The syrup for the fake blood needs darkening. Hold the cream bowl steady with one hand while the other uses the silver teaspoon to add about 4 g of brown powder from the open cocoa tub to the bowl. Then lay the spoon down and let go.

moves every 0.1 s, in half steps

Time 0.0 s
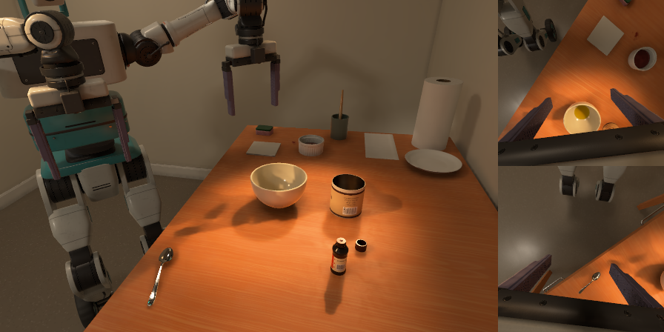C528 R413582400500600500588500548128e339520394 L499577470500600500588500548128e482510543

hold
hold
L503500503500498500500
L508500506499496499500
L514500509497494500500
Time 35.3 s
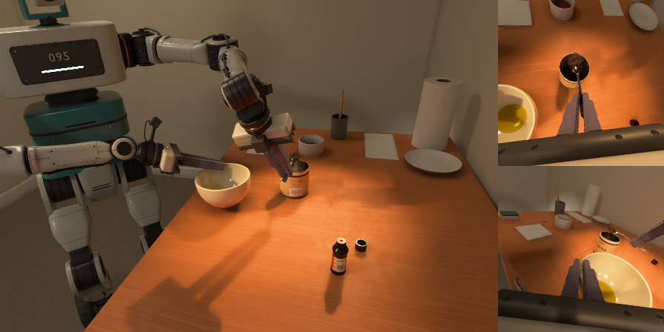C528 R475613455588537529535488407008e346578408 L518606427538587531590473466009e480540481

L500498500501500499500
hold
hold
hold
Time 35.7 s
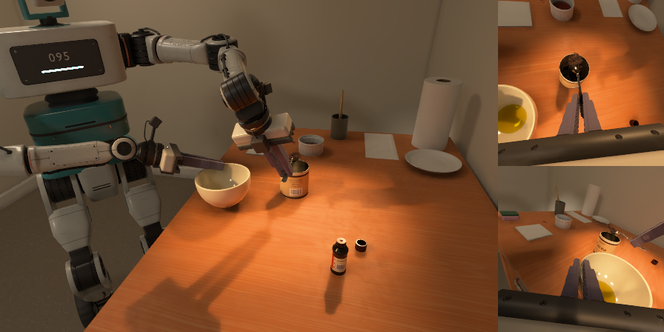C528 R475613455588537529535488407008e346578408 L518606427538587531590473466009e480540480

L487500496
L473500492
L452500488500498500500e495494489
L437500483e490496484
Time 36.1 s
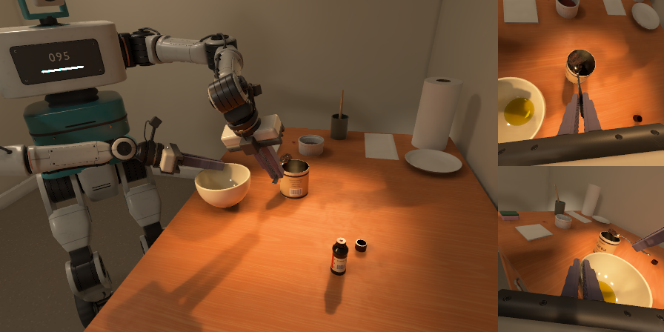C528 R475613455588538529535488407008e346578408 L511606425538587531590472466009e479540480

L423498480501498501500e486498477
L415500479501496501500
L413498479
L411500477499496501500e479496473
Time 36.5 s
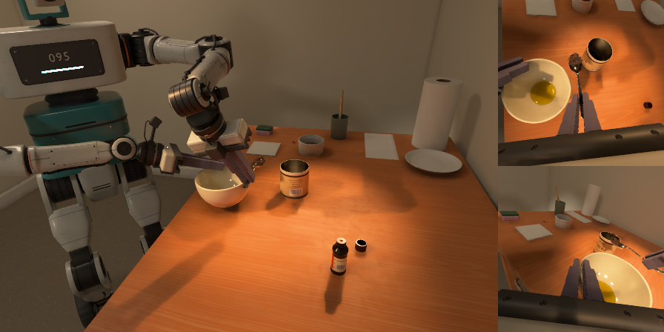C528 R475613455588538529535488407008e346578408 L492606421537587532591473468009e476540474

L413498479e479492473
L418496479494498503500e482496478
L431492480486498505500e497498494
L444488485480498508500e511492514
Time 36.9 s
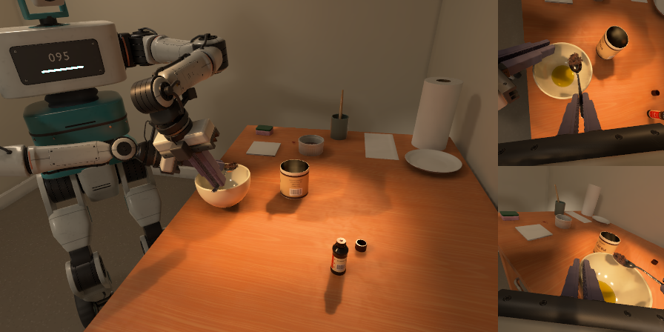C528 R475613455588537529535488407008e346578408 L475604416535590525592472472009e472539471

L461484491469498511500e532494539
L475478494460498513500
L489474503452500516500
L498472510447500518500
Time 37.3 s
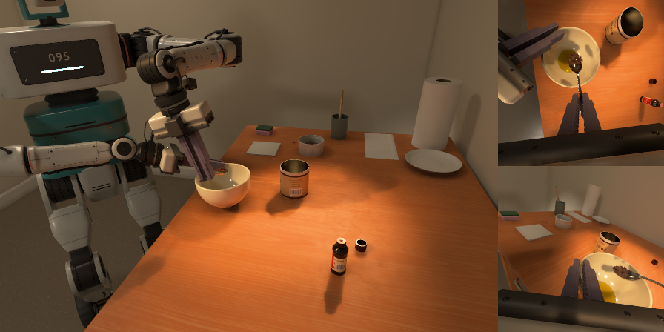C528 R475613455588537529535488407008e346578408 L470599416526596494595474481009e482538485

L505474517447500518500
L507476518446500516500
L508478523445500517500
L508480528447500518500
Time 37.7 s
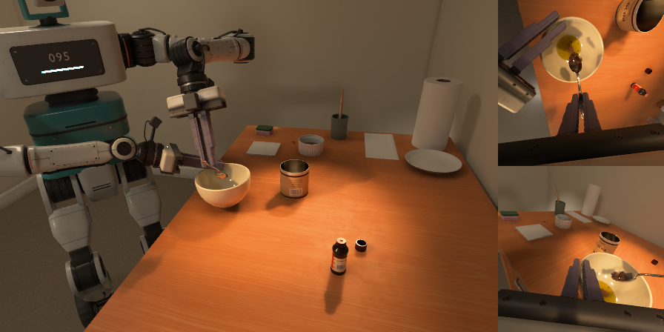C528 R475613455588538529535488407008e346578408 L472594420514588455598480491009e491542516

L508482531449500516500
L509486533447500515500
L511490534449500516500
L509494533455502513500
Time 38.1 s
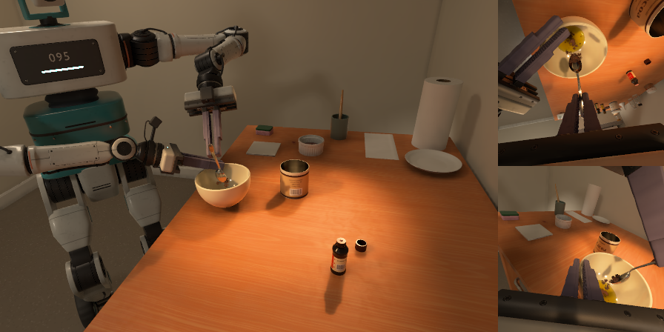C528 R475613455588538529535488407009e346578408 L474591428505566425599490498009e486541549

L507496521467502509500
L503498511483500505500
L501498504
L500492500499500501500
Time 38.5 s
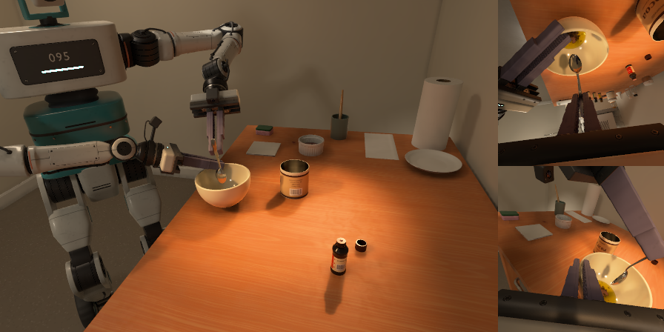C528 R475613455588538529535488407009e346578408 L474591430503557418600493498009e481538559

L503472500
L508454500
L528450503501502499500
L555456505503502497500
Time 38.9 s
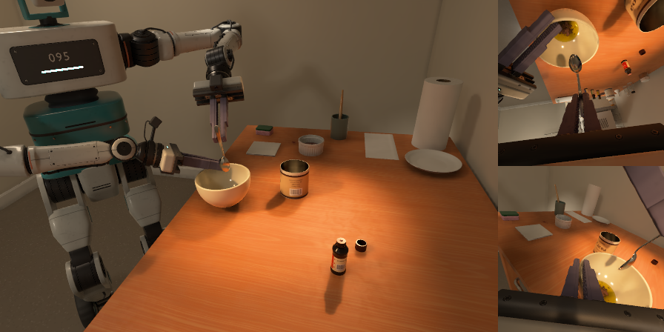C528 R475613455588537529535488407008e346578408 L479581431502557418600492497009e480537561

L580472508504502499500
L602486513504502499500
L611496515506504497500
L614500515507504496500
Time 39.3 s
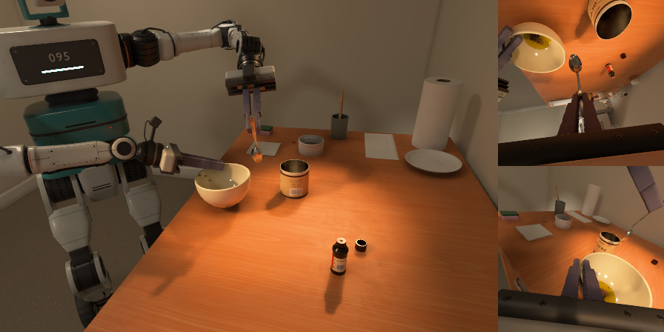C528 R475613455588538529535488407009e346578408 L502578434501561420599491494009e480537560

L607502513506502497500
L596506513506502497500
L575510511506502497500
L552514508
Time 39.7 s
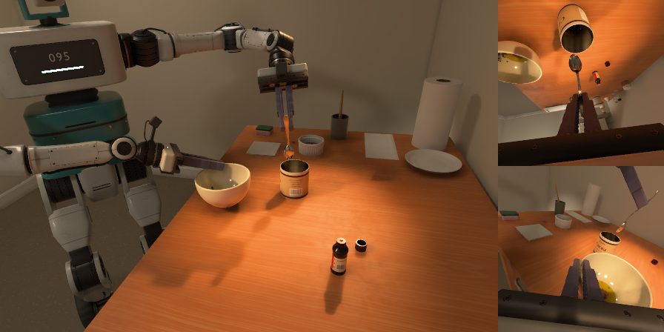C528 R475613455588538528535488407009e346578408 L520580436500564423599491492009e484539554

L528510503
hold
hold
hold
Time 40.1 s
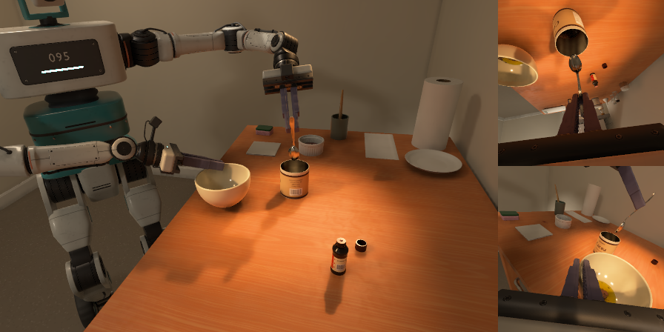C528 R475613455588538529535488407009e346578408 L523581436500564423599490492009e484539553

hold
hold
hold
hold
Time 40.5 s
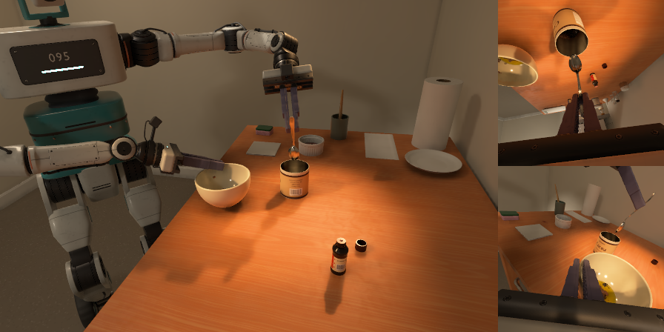C528 R475613455588538529535488407009e346578408 L523581437500564423599490492009e484539553

hold
hold
hold
hold
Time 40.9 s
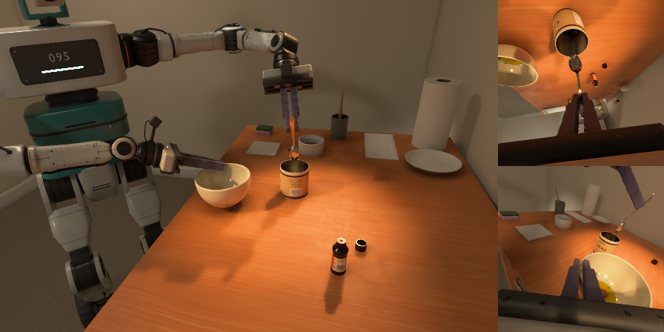C528 R475613455588538529535488407009e346578408 L523581437500564423599490492009e484539553

hold
hold
hold
hold
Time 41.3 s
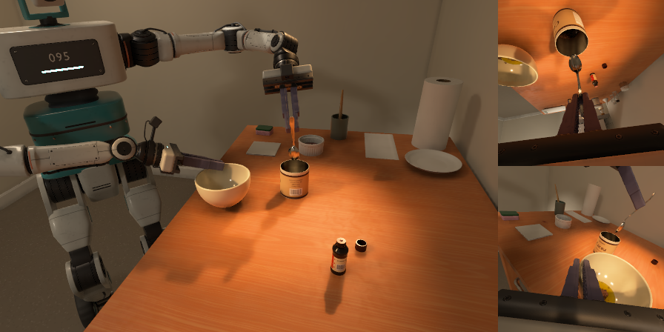C528 R475613455588538529535488407009e346578408 L523581437500564423599490492009e484539553

L503514497503500497500
L509530494
L510546493503500497500
L510554493503502497500
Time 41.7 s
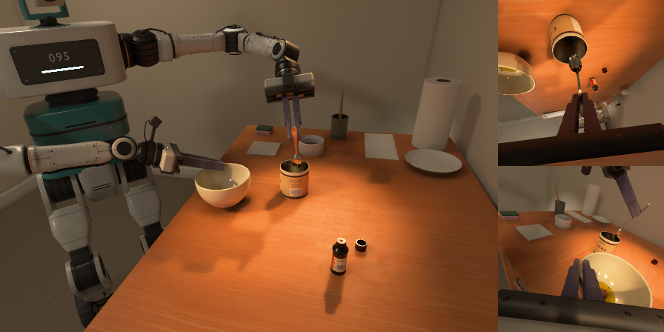C528 R475613455588538528535488407009e346578408 L524588435501565424599488492009e485540552

L507560496500500497500
L506564500497500500500
L501562501497500500500
L503554500497500500500
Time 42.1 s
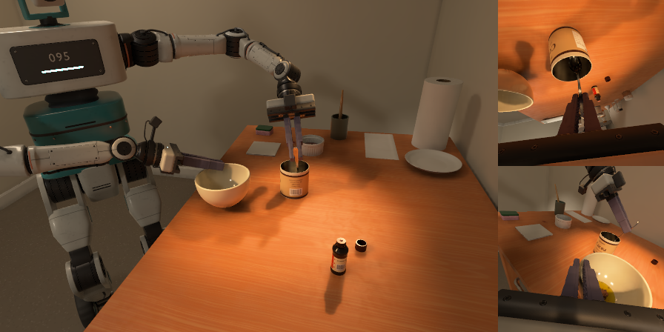C528 R475613455588538528535488407009e346578408 L525602435501564423599488492009e486542550

L500540500
L499526501
L499514501509500497500
L497510500517500495500e507494487
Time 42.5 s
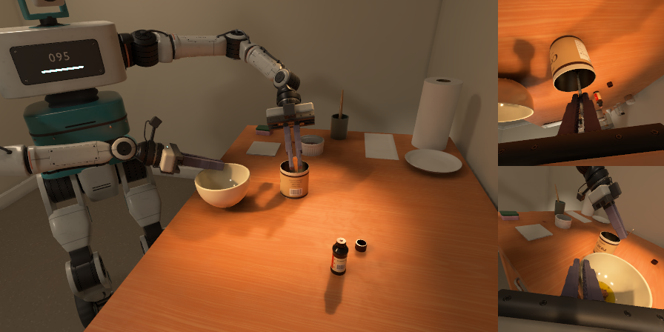C528 R475613455588538528535488407009e346578408 L525607435502567426599487491009e486544548

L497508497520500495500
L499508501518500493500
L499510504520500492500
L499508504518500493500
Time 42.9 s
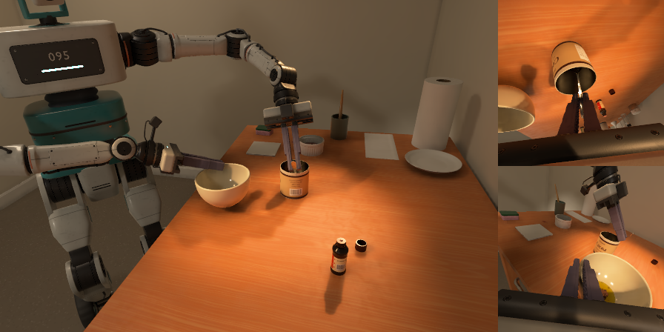C528 R475613455588538528535488407009e346578408 L524609436506577437598483488009e487543545

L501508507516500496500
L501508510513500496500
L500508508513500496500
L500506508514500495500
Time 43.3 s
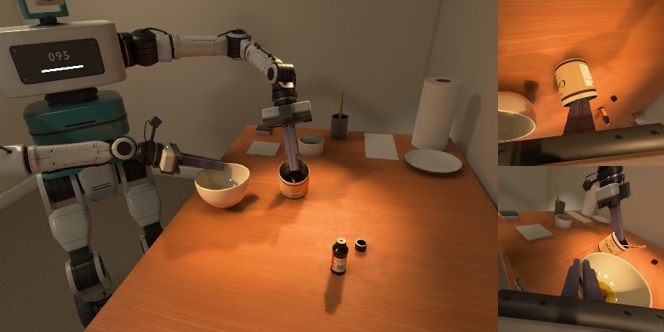C528 R475613455588538528535488407009e346578408 L525610438509583445597481487000e488543543

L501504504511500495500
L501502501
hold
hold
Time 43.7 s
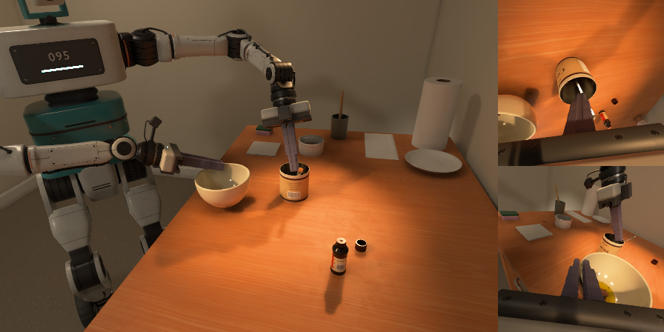C528 R475613455588538528535488407008e346578408 L525611438510585448597480486000e488543541

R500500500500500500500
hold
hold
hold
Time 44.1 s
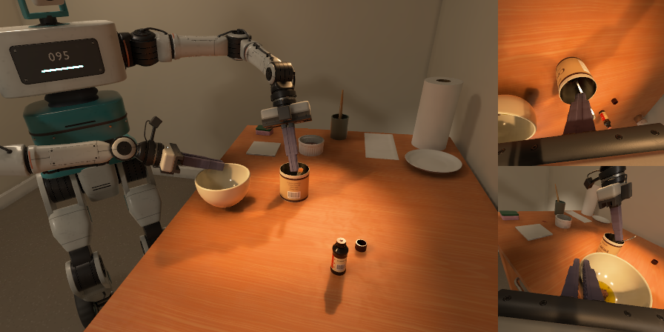C528 R475613455588538528535488407009e346577408 L525611438510585448597480486000e488543541

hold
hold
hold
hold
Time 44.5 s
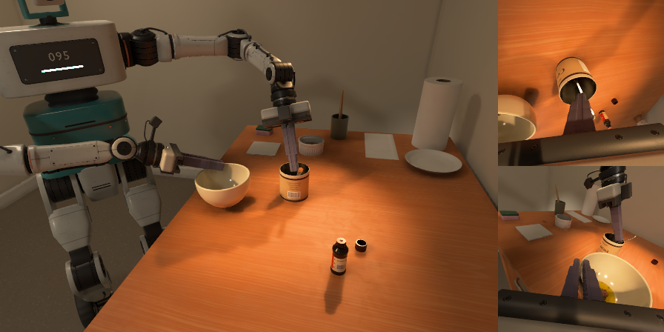C528 R475613455588538529535488407009e346577408 L525611438510585448597480486000e488543541

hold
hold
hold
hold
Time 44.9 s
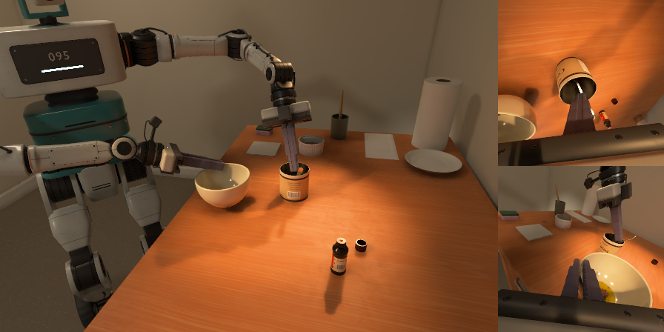C528 R475613455588538529535488407009e346577408 L525611438510585448597480486000e488543541

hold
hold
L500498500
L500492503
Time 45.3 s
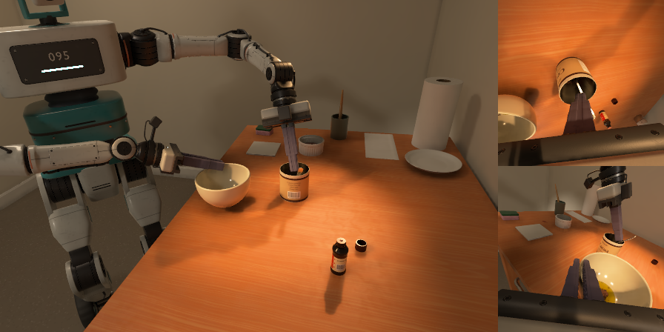C528 R475613455588538529535488407009e346577408 L525611438510585448597480486000e488543541

L499484504500500500531
L499476501499496504500
L501474496494490511500
L507478482491482520500
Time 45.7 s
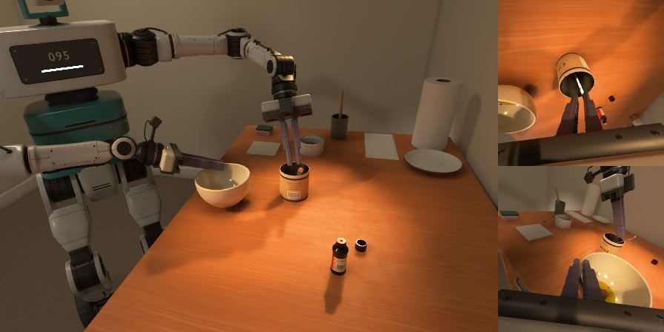C528 R475613455588538529535488407009e346577408 L525606438508584446599485492023e488542542

L510484470488478525500
L508492473488480522500
L505498482493486515500
L502498490496492507500
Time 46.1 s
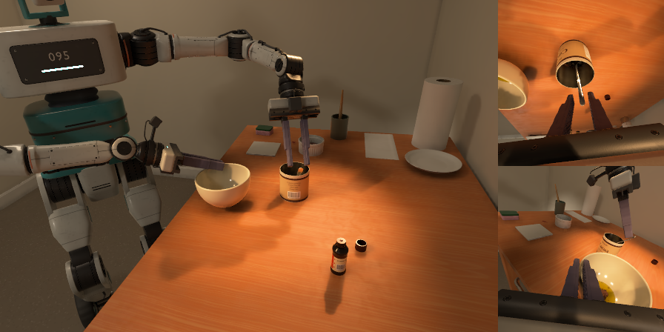C528 R475613455588538528535488407009e346577408 L526604432503581441600500505031e489543539

hold
L501500501500500500500
hold
hold
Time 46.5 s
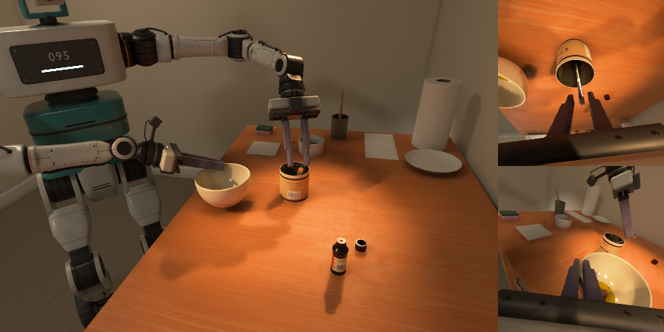C528 R475613455588538528535488407009e346577408 L527604433503581441600500506031e489543539

hold
hold
hold
hold
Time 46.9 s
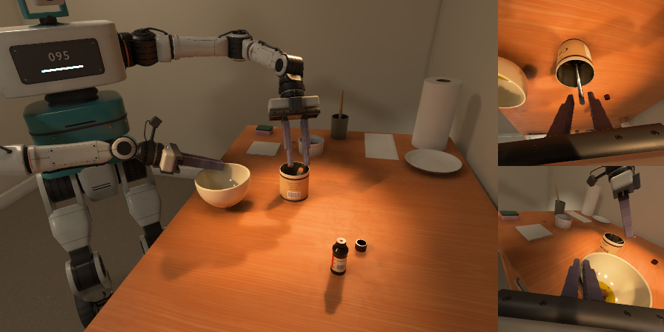C528 R475613455588538529535488407009e346577408 L527604432503581441600500506031e489543539

hold
L500504497
L500508494
L500512492
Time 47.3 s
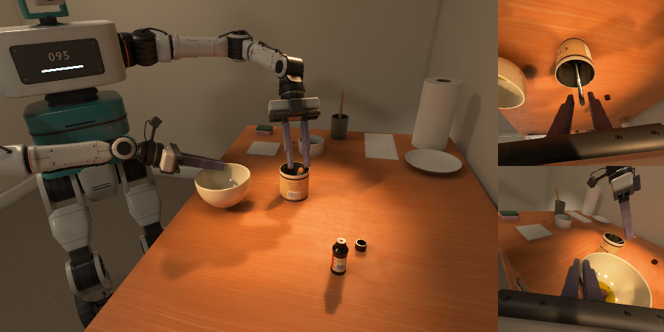C528 R475613455588538528535488407009e346577408 L527605432503581441600500506031e489544538

L500514492
L500514492499500501500
L499510493
L499504496
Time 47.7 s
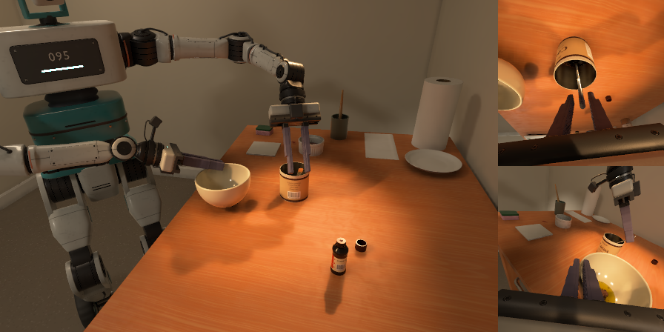C528 R475613455588538528535488407009e346577408 L526607430503580440600501506031e489545536

hold
hold
L500500500500500500469
hold
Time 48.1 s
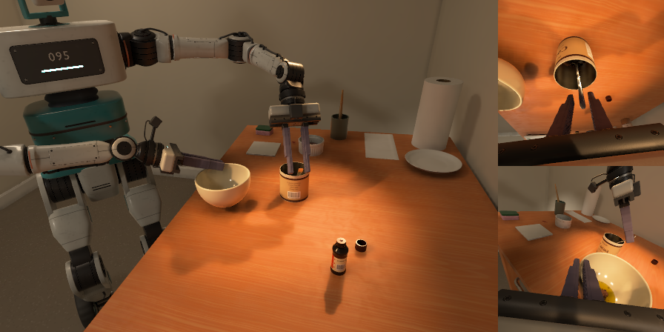C528 R475613455588538528535488407009e346577408 L526608430503580440600501506031e489545536

hold
hold
hold
hold
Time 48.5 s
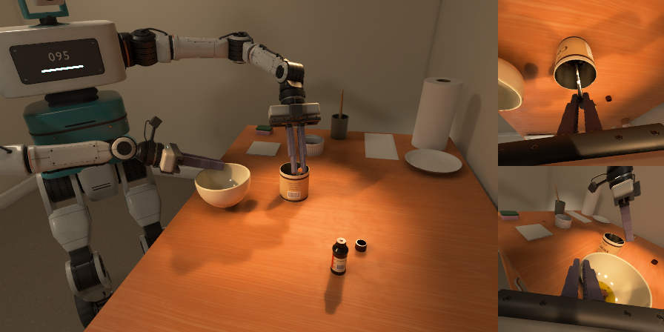C528 R475613455588538528535488407009e346577408 L526608430503580440600501506011e489545536

hold
hold
L497492500496508499500
L492484500492518500500
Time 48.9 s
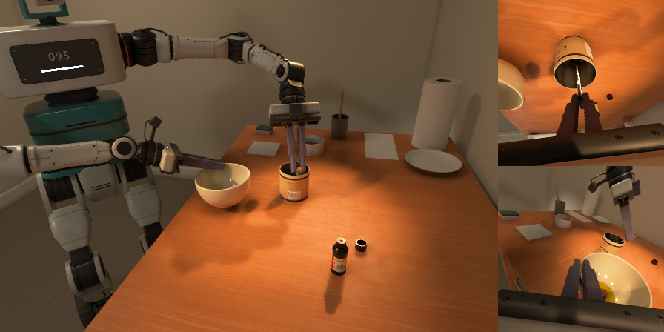C528 R475613455588538528535488407009e346577408 L526606430501579439600500501011e489545536

L489480500489526500500
L487482498487534501500
L487486498486538503500
L487492498489538503500
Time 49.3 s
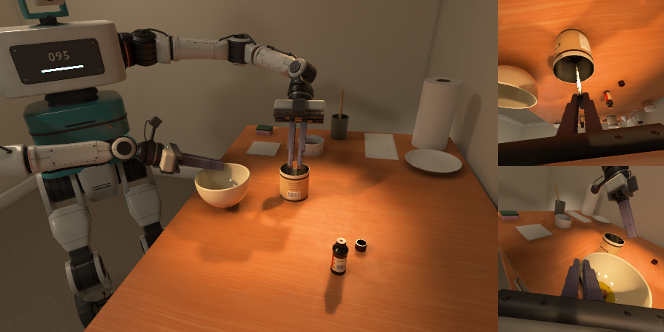C528 R475613455588538528535488407009e346577408 L523603430483572433597501476011e489546535

L492500500493528501500
L494508500496518501500
L497510500500510500500
L500510500504504499500
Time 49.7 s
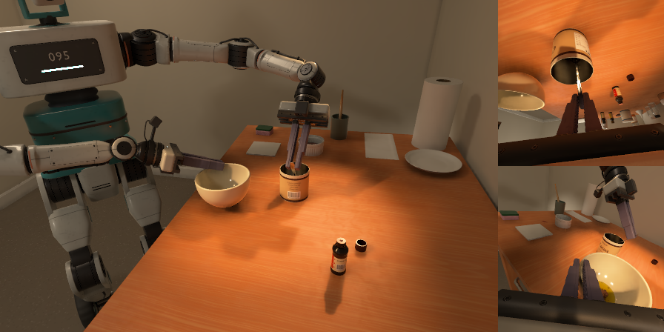C528 R475613455588538528535488407009e346577408 L522604430474571435593501464011e490549530

L500512503511500495500
L501512504516500493500
L501512504517500492500
L500512506516500493500
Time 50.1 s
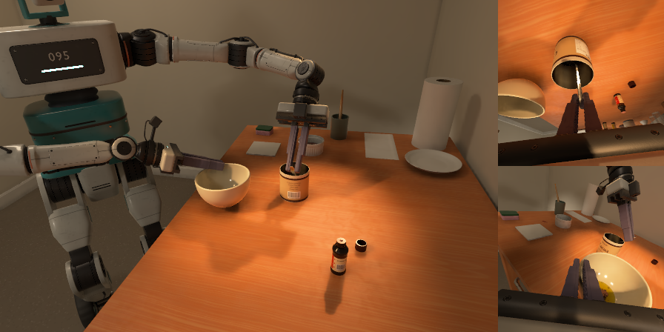C528 R475613455588538528535488407009e346577408 L522607430478579443593500464011e490548528

L500508506514500495500
L500506503510500496500
L499502499511500495500
L496496493514502495500e503482475
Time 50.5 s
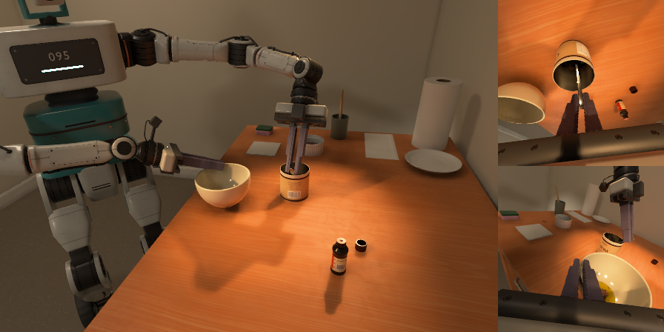C528 R475613455588538528535488407009e346577408 L522608431481585451593500463011e491547525

L490492484523504492500e504478452
L488492479528508489500e500482436
L485496479531510486500e496488429
L483498480533510485500e491486425
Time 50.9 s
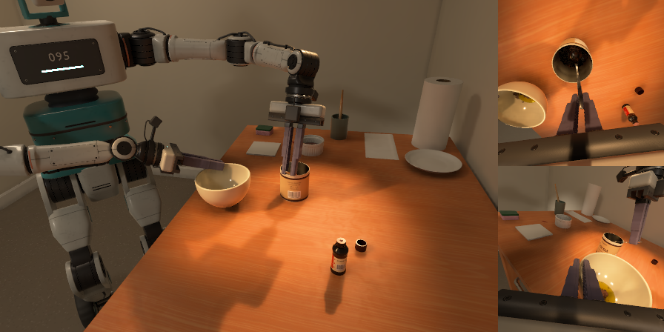C528 R475613455588538528535488407009e346577408 L519607426486595471591501458011e491543513

L485502481533510482500e487484426
L488506484533510482500e483482425
L489510489533508482500
L489510491533508482500
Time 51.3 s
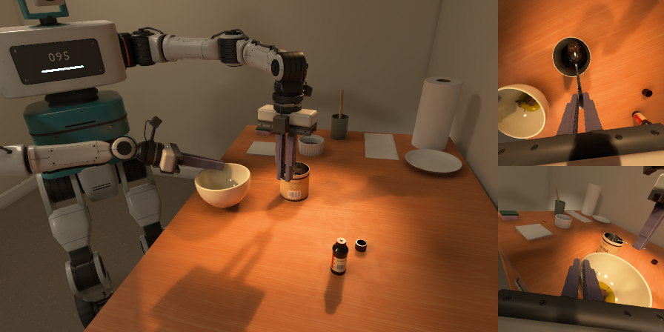C528 R475613455588538528535488407008e346578408 L516608423498600497588500452011e487540496

L489510494531508481500
L490506496531508481500
L490500496530506482500
L489494497527506482500
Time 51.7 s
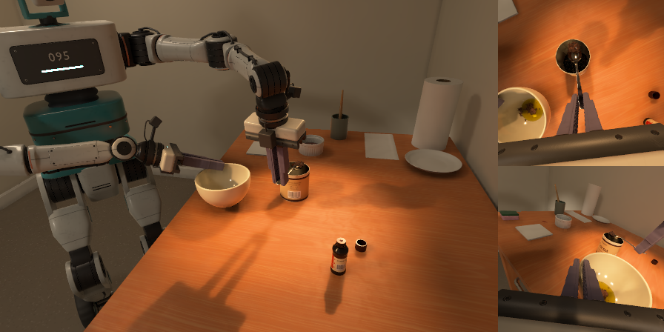C528 R475613455588538528535488407008e346577408 L514609422512597520585500447011e480539480

L489492497521504485500
L492492497516502490500
hold
hold
